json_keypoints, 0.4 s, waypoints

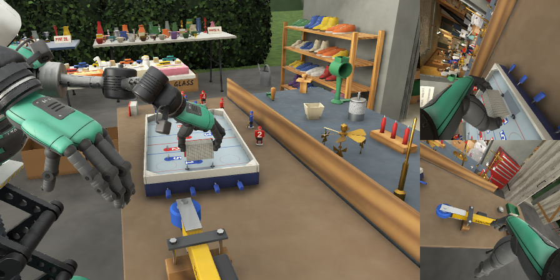R 474 -372 228, -1 1 -100, 99 -17 -1, 96, tips 15 -12 123, 21 106 124, 4 106 125, -13 107 122, -28 104 102. L 611 20 111, -7 43 -90, -99 -16 0, 65, tips 15 -6 124, 24 -86 125, 6 -86 125, -10 -43 56, -22 -42 51. Base. Camera 655 -782 468, -2 92 -39, 100 1 -3
{"right": {"points": [475.4, -372.5, 347.9, 417.3, -361.7, 228.4, 531.6, -381.4, 227.4], "thumb": [15.0, -12.0, 123.1], "index": [21.1, 105.6, 124.2], "middle": [4.0, 106.3, 125.3], "ring": [-12.5, 106.7, 121.6], "little": [-28.1, 104.4, 102.2]}, "left": {"points": [618.7, -31.7, 218.7, 569.0, 13.0, 110.4, 652.6, 26.4, 110.7], "thumb": [15.2, -6.4, 124.4], "index": [23.6, -86.1, 125.2], "middle": [6.1, -86.1, 125.0], "ring": [-10.4, -43.0, 56.2], "little": [-22.0, -41.6, 51.1]}, "base": [0.0, 0.0, 0.000]}

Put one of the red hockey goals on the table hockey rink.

{"right": {"points": [475.8, -371.9, 348.1, 417.7, -361.2, 228.6, 532.0, -380.8, 227.6]}, "left": {"points": [620.4, -36.8, 203.6, 578.0, 9.1, 95.4, 647.4, 20.2, 95.6], "thumb": [15.7, -27.5, 122.5], "index": [22.5, -76.4, 124.5], "middle": [6.4, -75.5, 123.3], "ring": [-10.8, -42.6, 55.7], "little": [-21.3, -40.7, 51.8]}}
